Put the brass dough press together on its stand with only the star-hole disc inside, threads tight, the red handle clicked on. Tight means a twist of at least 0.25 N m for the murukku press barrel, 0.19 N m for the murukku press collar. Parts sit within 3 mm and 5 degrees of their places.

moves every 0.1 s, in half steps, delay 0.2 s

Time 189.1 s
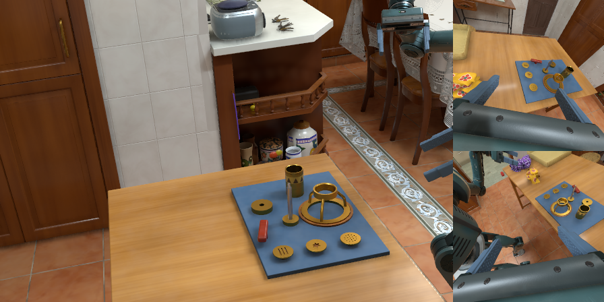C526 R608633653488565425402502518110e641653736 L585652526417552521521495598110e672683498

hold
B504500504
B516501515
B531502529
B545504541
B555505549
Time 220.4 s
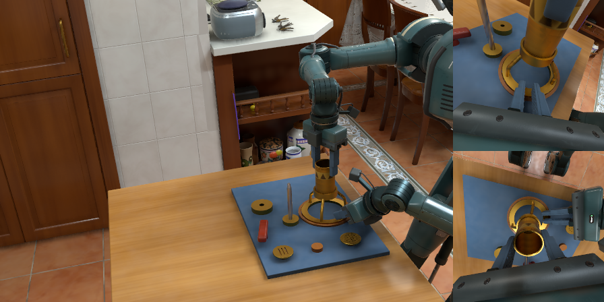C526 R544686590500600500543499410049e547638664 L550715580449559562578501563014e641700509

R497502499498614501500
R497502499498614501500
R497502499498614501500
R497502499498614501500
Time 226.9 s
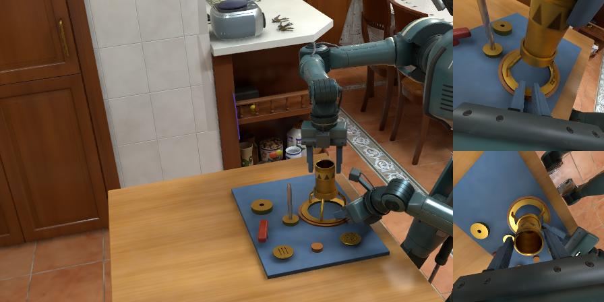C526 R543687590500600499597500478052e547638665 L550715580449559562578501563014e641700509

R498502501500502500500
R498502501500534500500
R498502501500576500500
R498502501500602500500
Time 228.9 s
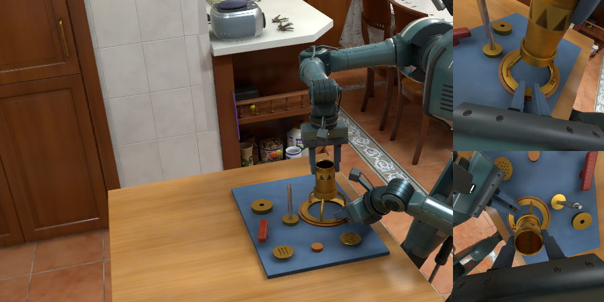C526 R543687590501600499401501516049e547640664 L550715580449559562578501563014e641700509

R497500499501530502500
hold
hold
R497502499501512502500
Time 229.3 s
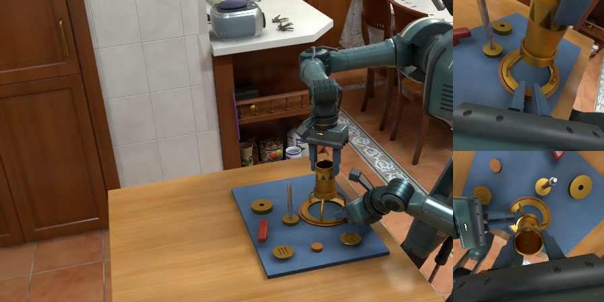C526 R543687590501600499416501555049e547641664 L550715580449559562578501563014e641700509

R497502499501522502500
R497504499501526502500
R497504499500528500500
R497504499500528500500
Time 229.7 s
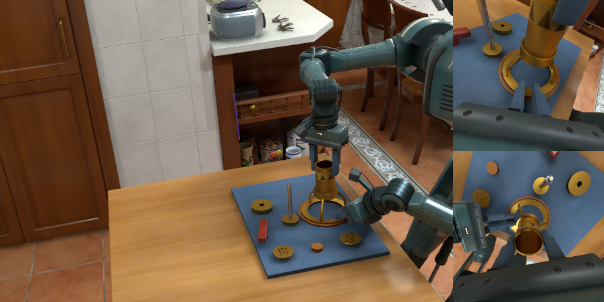C526 R543687590500600499422501563049e547641664 L550715580449559562578501563014e641700509

R497504499500528500500
R497504499500528500500
R497504499500528500500
hold
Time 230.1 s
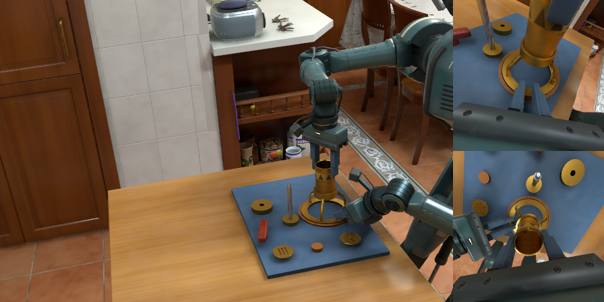C526 R544687590500600499436501577049e547641664 L550715580449559562578501563014e641700509

R497504499500510500500
hold
hold
R497502499500500500500
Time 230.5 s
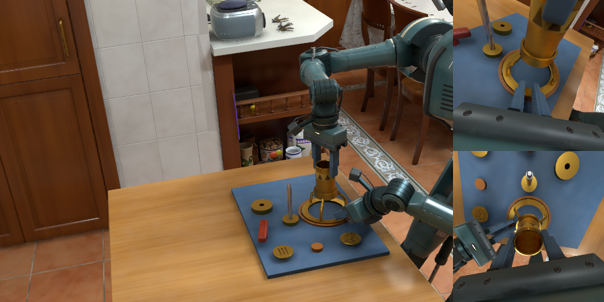C526 R544687590500600499444501583049e547641664 L550715580449559562578501563014e641700509

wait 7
R497502499500500500515
hold
hold
R500500500
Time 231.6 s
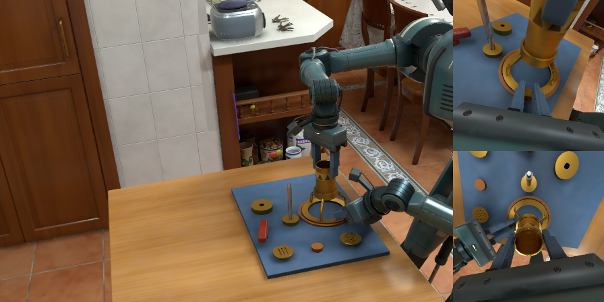C526 R544687590500600499444501583062e547641664 L550715580449559562578501563014e641700509

hold
L504510498
L504500498
L501494497
